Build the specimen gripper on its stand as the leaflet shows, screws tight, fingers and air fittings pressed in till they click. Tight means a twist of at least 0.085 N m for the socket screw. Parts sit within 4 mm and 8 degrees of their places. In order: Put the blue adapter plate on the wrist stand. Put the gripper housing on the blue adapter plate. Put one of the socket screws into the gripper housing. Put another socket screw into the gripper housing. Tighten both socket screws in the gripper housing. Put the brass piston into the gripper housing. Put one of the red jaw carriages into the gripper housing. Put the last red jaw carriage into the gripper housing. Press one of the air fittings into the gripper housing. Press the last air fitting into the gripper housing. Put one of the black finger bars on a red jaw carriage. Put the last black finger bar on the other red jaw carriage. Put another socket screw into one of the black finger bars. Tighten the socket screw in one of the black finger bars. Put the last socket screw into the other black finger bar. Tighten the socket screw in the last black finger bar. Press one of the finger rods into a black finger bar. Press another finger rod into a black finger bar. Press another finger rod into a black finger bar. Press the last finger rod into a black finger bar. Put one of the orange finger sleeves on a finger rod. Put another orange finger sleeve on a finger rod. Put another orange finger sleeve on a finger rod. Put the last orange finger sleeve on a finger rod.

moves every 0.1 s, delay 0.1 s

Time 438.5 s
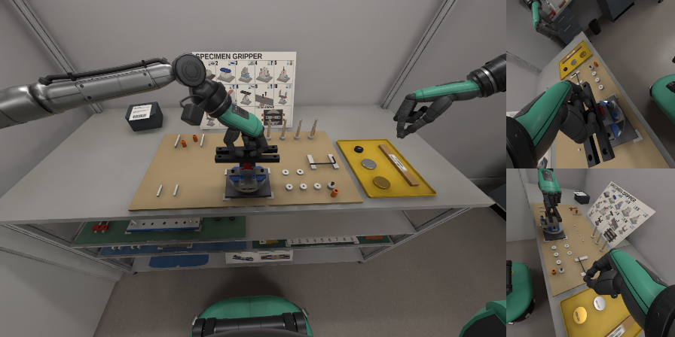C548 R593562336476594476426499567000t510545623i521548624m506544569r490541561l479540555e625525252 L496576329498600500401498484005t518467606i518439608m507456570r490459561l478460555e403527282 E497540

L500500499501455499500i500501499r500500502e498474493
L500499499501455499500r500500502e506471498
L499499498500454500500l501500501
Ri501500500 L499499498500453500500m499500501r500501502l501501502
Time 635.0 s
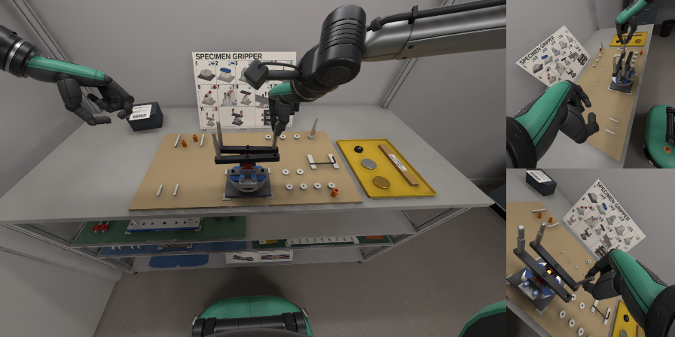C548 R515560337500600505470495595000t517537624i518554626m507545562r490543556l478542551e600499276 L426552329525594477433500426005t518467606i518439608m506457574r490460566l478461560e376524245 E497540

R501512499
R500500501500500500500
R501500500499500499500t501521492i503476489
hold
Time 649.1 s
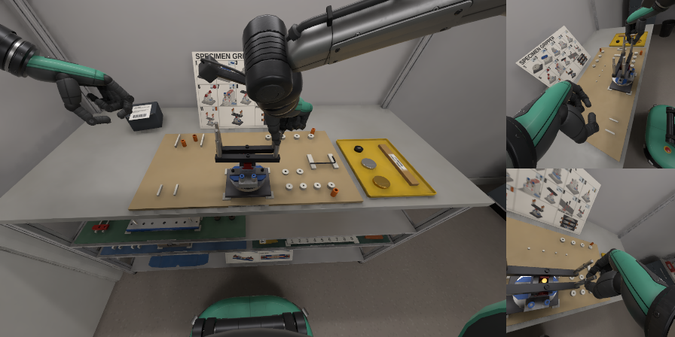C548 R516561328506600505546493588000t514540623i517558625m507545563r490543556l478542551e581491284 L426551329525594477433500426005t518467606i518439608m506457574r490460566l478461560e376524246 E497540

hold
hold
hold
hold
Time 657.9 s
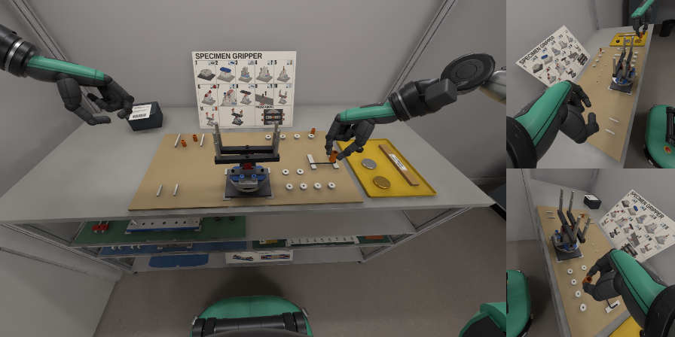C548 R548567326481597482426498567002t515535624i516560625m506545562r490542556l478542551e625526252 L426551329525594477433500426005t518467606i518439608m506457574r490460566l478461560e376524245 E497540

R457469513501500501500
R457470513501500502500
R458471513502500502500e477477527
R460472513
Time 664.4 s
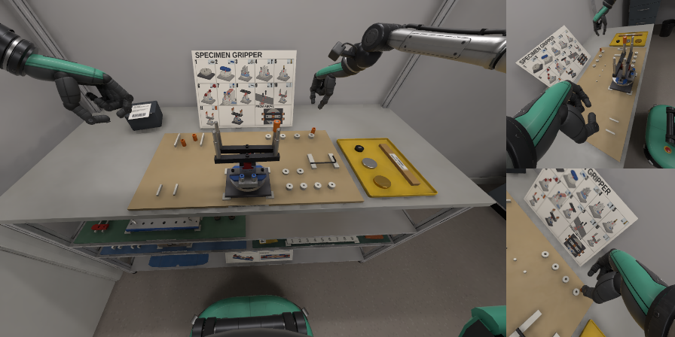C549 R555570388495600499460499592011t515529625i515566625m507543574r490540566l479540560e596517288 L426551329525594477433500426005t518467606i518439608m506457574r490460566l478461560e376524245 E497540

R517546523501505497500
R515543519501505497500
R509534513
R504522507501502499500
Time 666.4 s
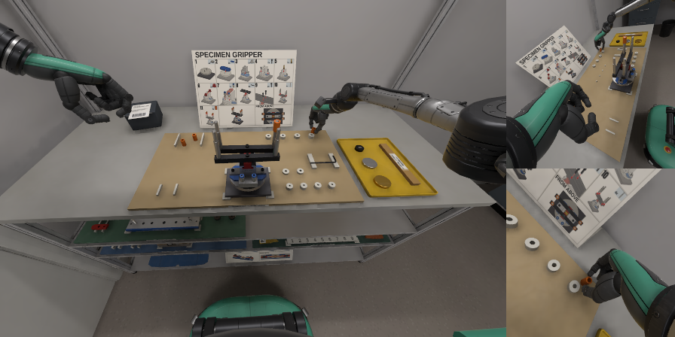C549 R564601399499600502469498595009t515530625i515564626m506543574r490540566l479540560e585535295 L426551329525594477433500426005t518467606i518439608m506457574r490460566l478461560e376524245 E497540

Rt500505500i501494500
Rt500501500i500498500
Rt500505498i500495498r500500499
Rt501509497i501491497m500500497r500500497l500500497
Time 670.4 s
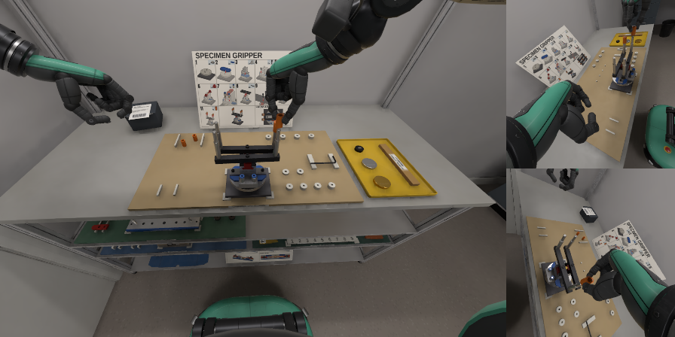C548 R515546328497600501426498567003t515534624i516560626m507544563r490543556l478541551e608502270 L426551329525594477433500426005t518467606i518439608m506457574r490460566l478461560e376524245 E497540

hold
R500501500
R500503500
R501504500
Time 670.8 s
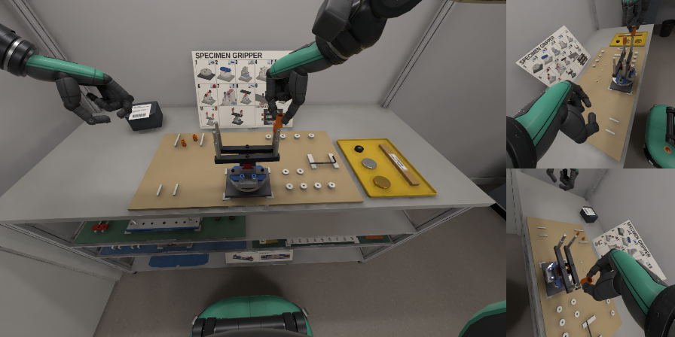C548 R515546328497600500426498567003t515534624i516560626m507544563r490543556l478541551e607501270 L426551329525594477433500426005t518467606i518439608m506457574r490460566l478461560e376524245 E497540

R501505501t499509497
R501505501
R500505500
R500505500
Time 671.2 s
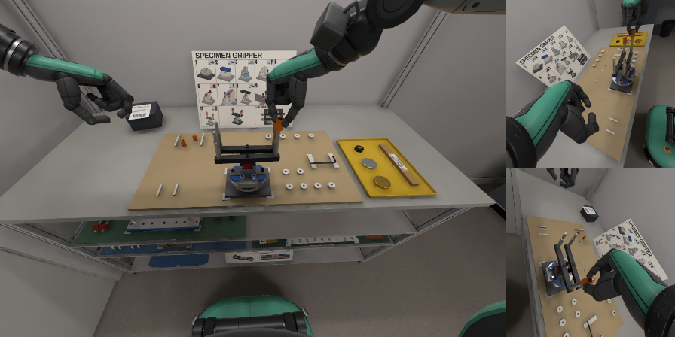C548 R515548328497600500426498567003t515534624i516560626m507544563r490543556l478541551e608502270 L426551329525594477433500426005t518467606i518439608m506457574r490460566l478461560e376524245 E497540

R500505500
R500505500
R500505500
R500505500
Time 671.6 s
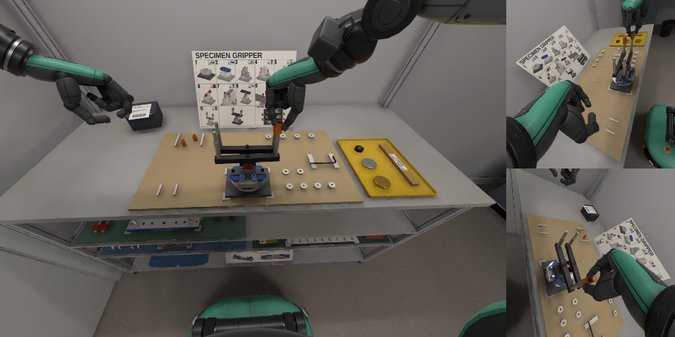C548 R515551328497600500426498567003t514534624i516560626m507544563r490543556l478541551e608503270 L426551329525594477433500426005t518467606i518439608m506457574r490460566l478461560e376524245 E497540

R500504499
R500504499
R500505500
R500505500
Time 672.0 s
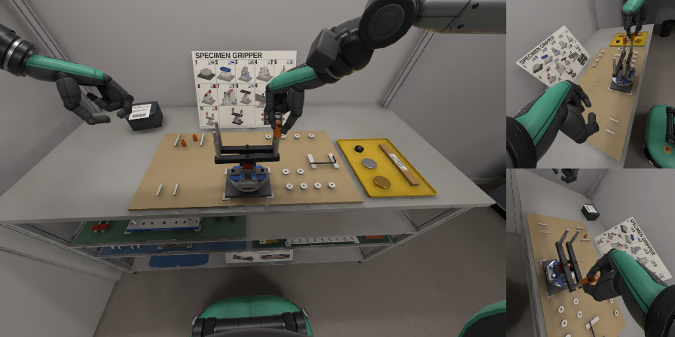C548 R515553328497600500426498567003t514534624i516560626m507544563r490543556l478541551e608503271 L426551329525594477433500426005t518467606i518439608m506457574r490460566l478461560e376524245 E497540

R501505500
R501505500
R500504500
R500503500t502509497
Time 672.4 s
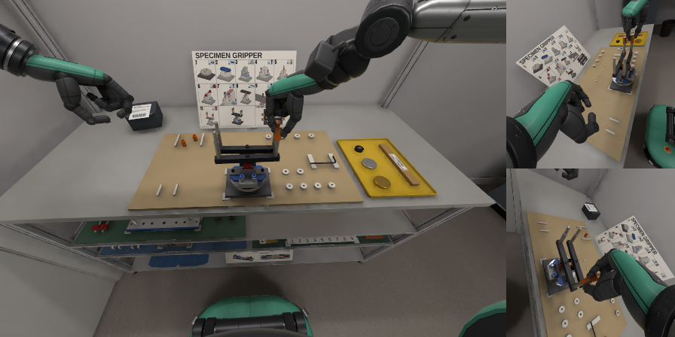C548 R515555328497600500426498567003t514534624i516560626m507544563r490543556l478541551e608504271 L426551329525594477433500426005t518467606i518439608m506457574r490460566l478461560e376524245 E497540

hold
hold
R499500500
hold
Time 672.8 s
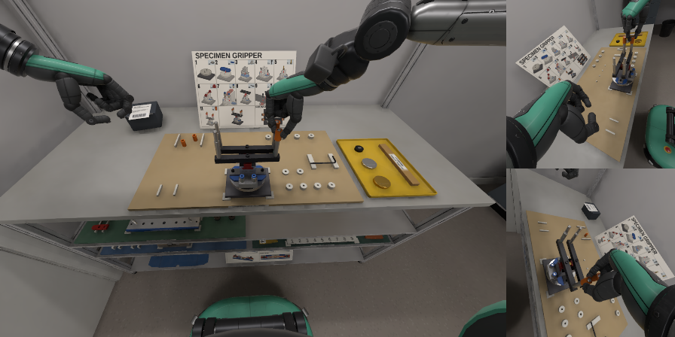C548 R515555328497600500426498567003t515534624i516559625m507544563r490543556l478541551e608504271 L426551329525594477433500426005t518467606i518439608m506457574r490460566l478461560e376524245 E497540

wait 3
R500500500
Rt500505499i501495499
Rt500501500i500499500
R500500499t500499500i500501500
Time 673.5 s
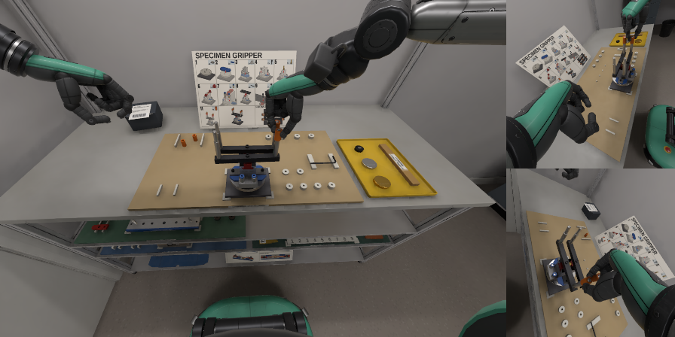C548 R515555328497600500426498567003t515533624i516560626m507544563r490543556l478541551e608504271 L426551329525594477433500426005t518467606i518439608m506457574r490460566l478461560e376524245 E497540

Rt500499500i500502500
Rt500498500i500502500
Rt500497500i499502500
R500500500i499503500
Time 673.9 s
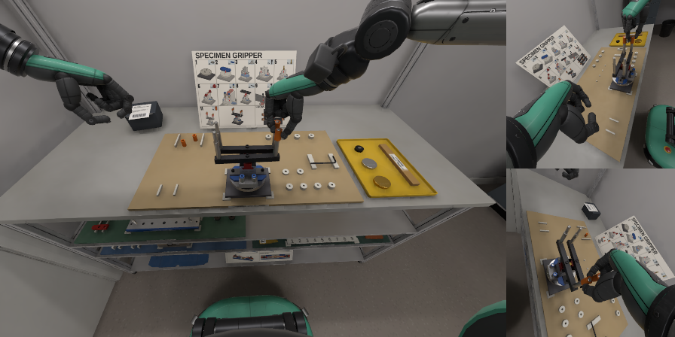C548 R515555328497600500426498567007t515531624i516562626m507544563r490543556l478541551e608504271 L426551329525594477433500426005t518467606i518439608m506457574r490460566l478461560e376524245 E497540

Rt500498500m500501503r500500503l501499504
Rm500499504r500499504l500499503
Rt500499500m499499508r500498507l501498506
Rm499500505r500499504l500500503
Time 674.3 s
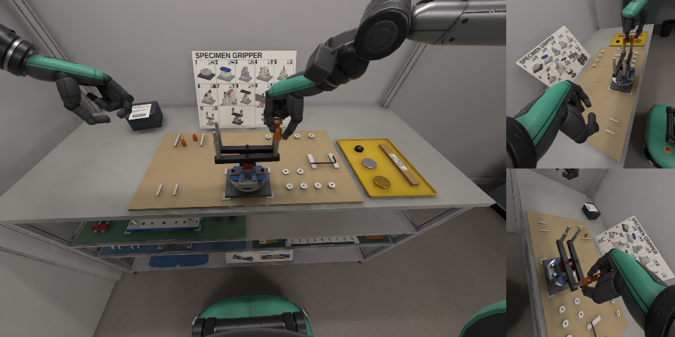C548 R515555328497600500426498567010t515529624i515565626m507544566r490542559l478540554e608504271 L426551329525594477433500426005t518467606i518439608m506457574r490460566l478461560e376524245 E497540

Rm500501504r500501503l500500503
Rm500500502r500500502l500500502
Rm500500502r500500502
Rm500500502
Rm500500502r500500501l501500501
Rr500499501
Rm500500501 Lt500500501i500499502
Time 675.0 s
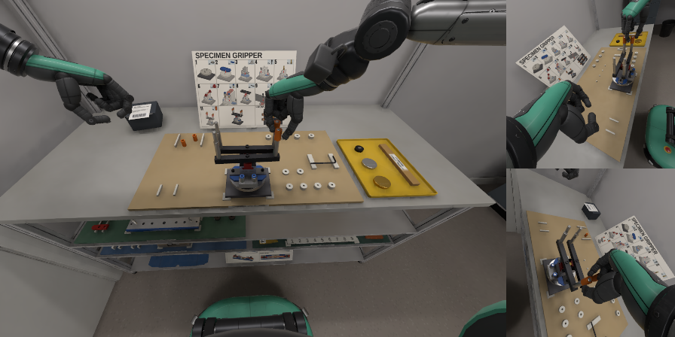C548 R515555328497600500426498567011t515529624i515565626m506544573r490541565l479540559e608504271 L426551329525594477433500426005t518467606i518439608m506457574r490460566l478461560e376524245 E497540

Rr500499501 Lt500507508i498492510
Lt500521517i497476517
Lt499535516i497467514
Lt498535508i500467504
Lt498524500
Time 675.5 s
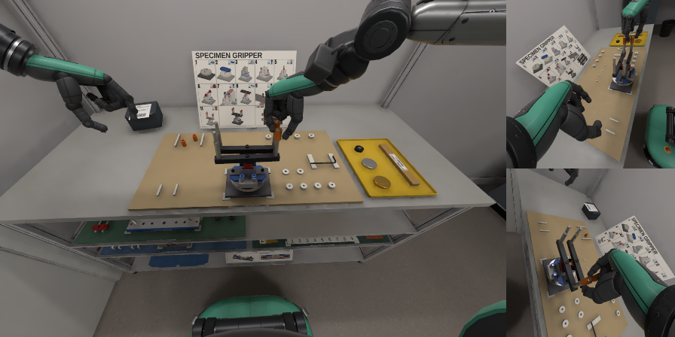C548 R515555328497600500426498567011t515529624i515565626m507544574r490540566l479540559e608504271 L426551329525594477433500426038t518488623i514414626m506457574r490460566l478461560e376524245 E497540

Lt498511498i501492498
hold
hold
R500490500 L500502503500499500500t500495501i500505501
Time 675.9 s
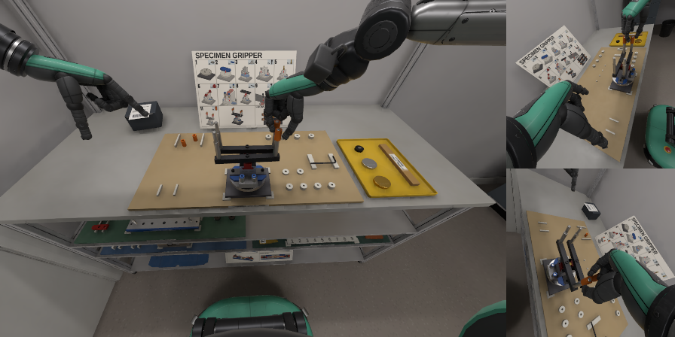C548 R515555328497600500426498567011t515529624i515565626m507544574r490540566l479540559e608504271 L426551329525594477433500426071t515512623i515395624m506457574r490460566l478461560e376524245 E497540

R501480500 L501506506500498500500t500490501i500510501
R510476501499499501500 L501509510500497501500t500488501i500512501
R522477503497499503500 L502512513501496501500t500488500i500513500
R537485505495500505500 L503515517501495501500t500488500i500513500
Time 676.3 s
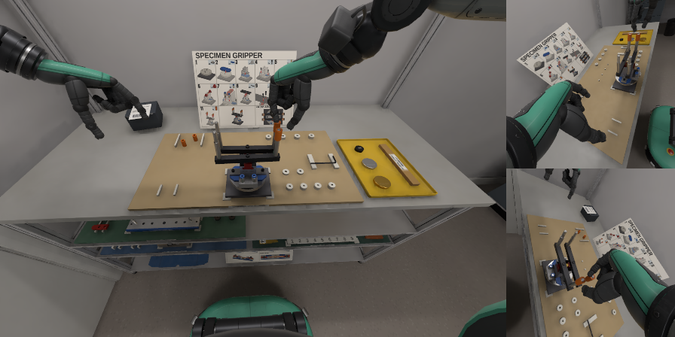C548 R518548328496600499425497567011t515529624i515565626m507544574r490540566l479540559e609504270 L427554332526594478435500424054t515500625i516407625m506457574r490460566l478461560e376524246 E497540

R547495506493500505500e521519480 L503518519501494501500t500488500i500512500
R551500507492500505500e519519480 L503518521501493501500t500487500i500512500
R551501507492500506500e516519482 L502519522501493501500t500489500i500512500
R551503507493500506500e513518484 L502519521501493500500t500491500i500512500
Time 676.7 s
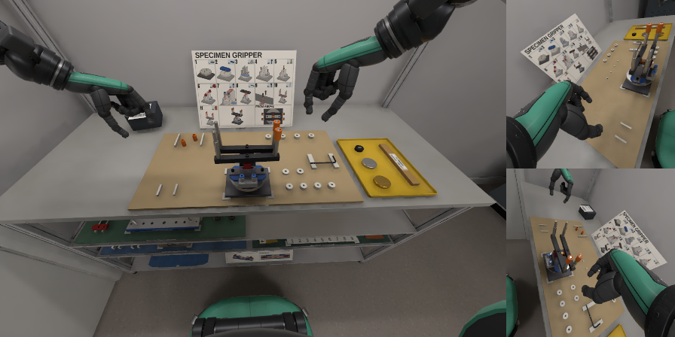C548 R537545331488599490426498567011t515529624i515565626m507544574r490540566l479540559e617512262 L428562341526595481442500418031t515485625i516423625m506457574r490460566l478461560e378525251 E497540

R550505507493500505500e510515487 L503520521501493501500t500491500i500506500
R548508506493500505500 L502519521501493501500t500491500i500505500
R544510505493500505500 L503518521501493501500t500497499i500506499m500500499
R534511504494500503500 L502520521501493501500t501484495i502521494m500500497r500500498l501499498
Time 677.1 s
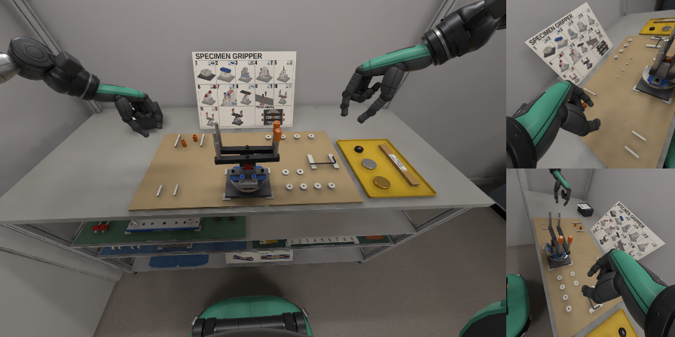C548 R558548334479596480426498567011t515529624i515565626m507544574r490540566l479540559e622519256 L428571351527595484451500413015t515474625i516433625m506457574r490460566l478461560e380526257 E497540

R523507503496499502500 L502519522502493501500t500499500i499500500m499500500r501500500l501500500
R511504502 L502519521502494501500t501489498i501507498m500500499r500500499l500500499
L503519521501494501500t499506502i498490503m500500502r500500501l500500501
L503519521501493501500
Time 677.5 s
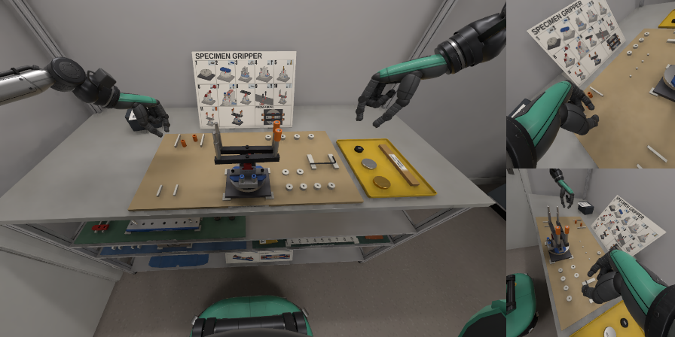C548 R566551335476594475425499566011t515529624i515565626m507544574r490540566l479540559e623522255 L429579360527596488460500408001t516466623i516443623m506457573r490460565l479461559e384528263 E497540

L503519521501493501500m500500501e511501515
L502519521501493502500
R500499500 L502518522501493502500i500499500
L502518521501493501500
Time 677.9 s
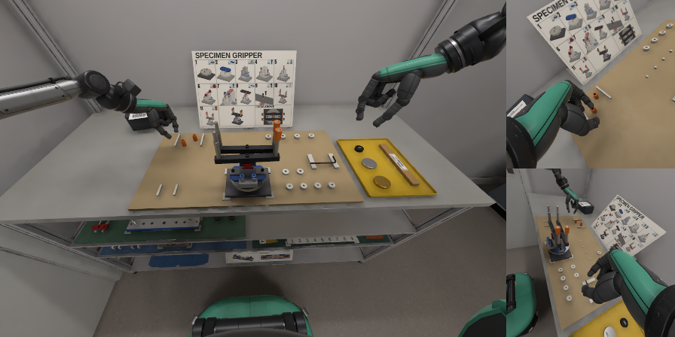C548 R566550334476594475425499566011t515529624i515565626m507544574r490540566l479540559e623522255 L431588369526596491469500405012t515472624i515435626m506456574r490460566l479461560e389529270 E497540

L502518519501493501500
L502516516501495501500
L502514512501496501500
L501511507
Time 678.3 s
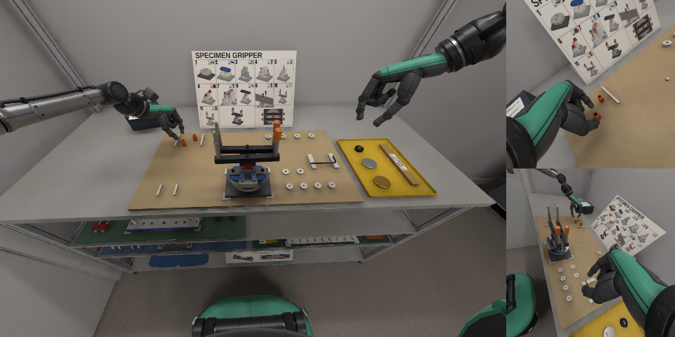C548 R566550335476594475425499566011t515529624i515565626m507544574r490540566l479540559e623521255 L431595377526596494477500403012t515473624i515435625m506456574r490460566l479461560e395532276 E497540

L500508502
L499504500
hold
hold
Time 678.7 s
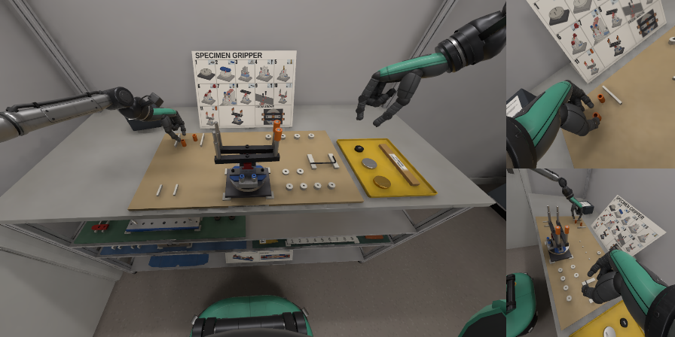C548 R566550335476594475425499566011t515529624i515565626m507544574r490540566l479540559e623521255 L431598379525597495479501402012t515473624i515435625m506456574r490460566l479461560e396534277 E497540

hold
L500505499499500500500
L499511499
L499513499
L500511499
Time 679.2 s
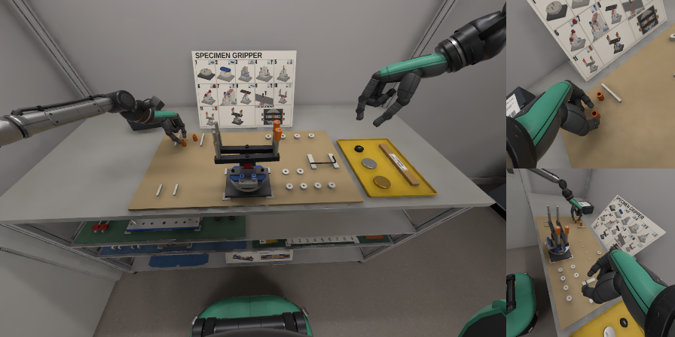C548 R566550335476594475425499566011t515529624i515565626m507544574r490540566l479540559e623521255 L431601378525597494479500402012t515473624i515435625m506456574r490460566l479461560e397535278 E497540

L500506500
hold
hold
Lt500497500i500503500
Lt500495500i500505500
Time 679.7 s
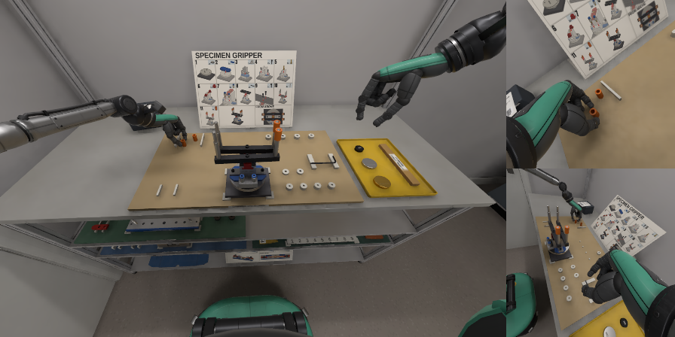C548 R566550335476594475425499566011t515529624i515565626m507544574r490540566l479540559e623521255 L431604378525597494479500402012t515473624i515435625m506456574r490460566l479461560e397537278 E497540

Li500505500
Lt500496500i501505500
Lt500496500i501506500
Lt501497499i501504499
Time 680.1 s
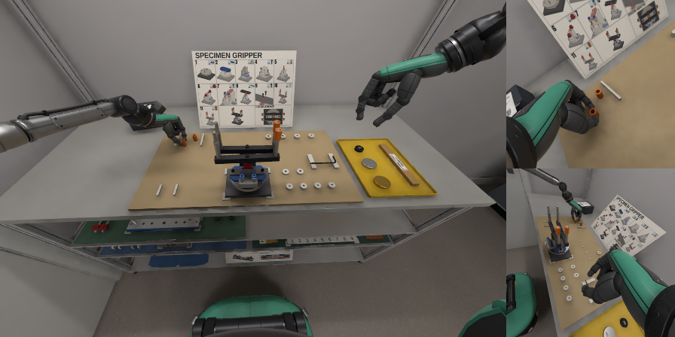C548 R566550335476594475425499566011t515529624i515565626m507544574r490540566l479540559e623521255 L431604378525597494479500402006t515468624i515439626m506457574r490460566l479461560e397537278 E497540

Lt501493498i501508497m500500497r500500498l500500498
Lt501490497i501509496r500500497l501500497
L500499499m500500497r500500497
L500494499t501489497i501509497m500500497r500500497l501499497
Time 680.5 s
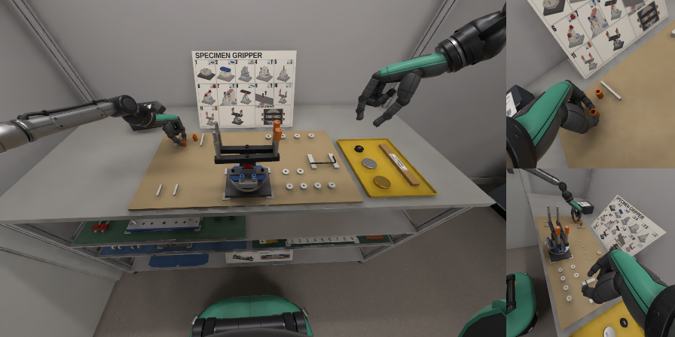C548 R566550335476594475425499566011t515529624i515565626m507544574r490540566l479540559e623521255 L431604378525597494479500402004t515468624i516442625m506456572r490460564l479461558e397537278 E497540

L500488500m500500497r500500497
L500487500t502489497m500500497r500500497l500500498e499491500
L500488500m500500497r500500497l500500498
L500493500
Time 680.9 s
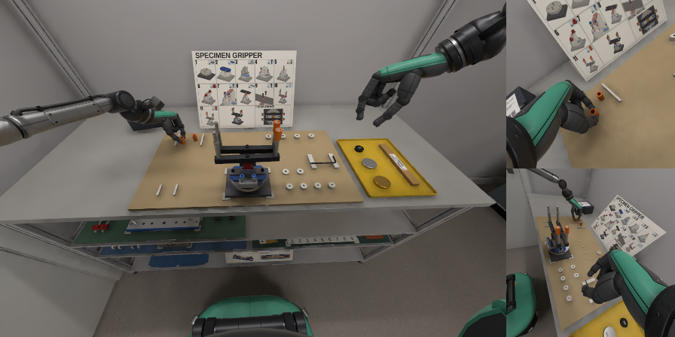C548 R566550335476594475425499566011t515529624i515565626m507544574r490540566l479540559e623521255 L431600378525597494479500402003t514467624i516441625m506456569r490460561l479460555e397535277 E497540

Lt502490497m500500497r500499497l500499498
hold
Lm500500497l500499498
L500498500
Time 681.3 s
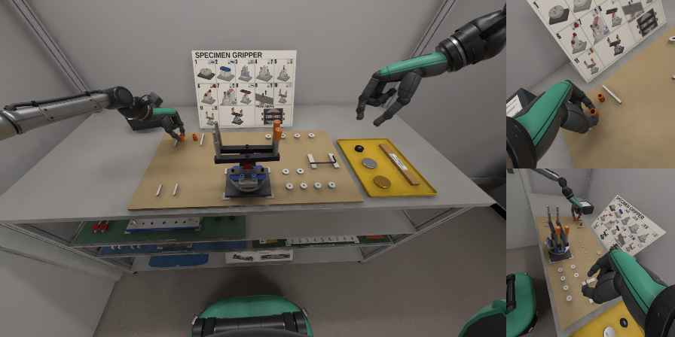C548 R566550334476594475425499566011t515529624i515565626m507544574r490540566l479540559e623521255 L431598378525597494479500402003t514467624i516441625m507456565r490459557l479459552e396533277 E497540

L500489499m500499498r499499499l500499499
L501479498
L508470492
L517465484
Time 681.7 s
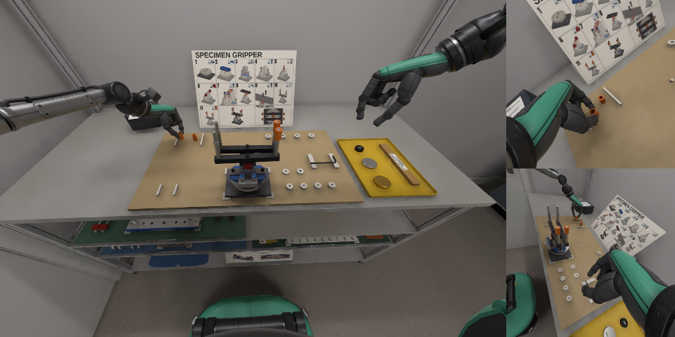C549 R566550334476594475425499566011t515529624i515565626m507544574r490540566l479540559e623521255 L431594378525597494479500402004t514467624i516441625m507455563r490458556l478458551e396532276 E497540

L524465477499500500500e489477486
L529468473e491477487
L531470472e492480487
L531471472e494483489
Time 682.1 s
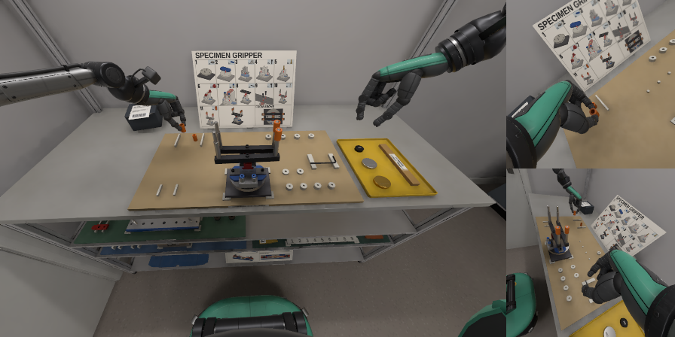C548 R566550335476594475425499566011t515529624i515565626m507544574r490540566l479540559e623521255 L441579369525597494479500402004t515467624i516441625m507455563r490458556l478458551e391523271 E497540

L531470472e495485490
L530469472499500499500e497483490
L531470471
L531471472
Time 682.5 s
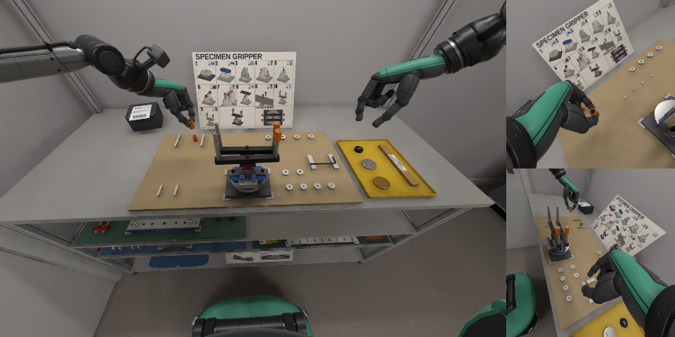C548 R566551335476594475425499566011t515529624i515565626m507544574r490540566l479540559e623522255 L455567358526596494479500402004t515467624i516441625m507455563r490458556l478458551e389516267 E497540

L531470473
L530470472
L529471472
L528474475e508482499
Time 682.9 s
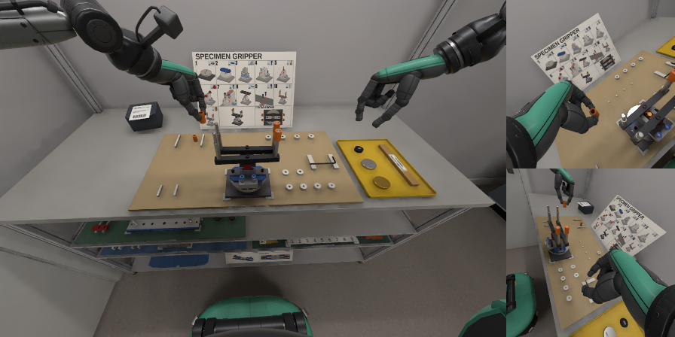C548 R566551335476594475425499566011t515529624i515565626m507544574r490540566l479540559e623522255 L468554345526596494479499402004t515467624i516441625m507455563r490458556l478458551e389510264 E497540

L522484481e507488501
L514495487e504494501
L506500494
Lt503490497r500499499
